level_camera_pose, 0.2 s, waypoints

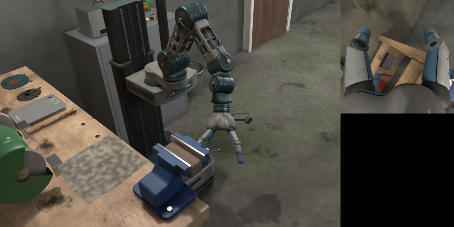R 107 770 818, -10 80 -60, -79 -42 -44, 160, tips 0 -93 158, 93 0 158, 0 132 129, -93 0 158. Camera 1600, -6 57 82, 99 10 0
R527692454490580440421458456160t500500500i500500500m500500500r500500500

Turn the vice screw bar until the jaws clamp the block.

R533689463493581442421460453160m500497504
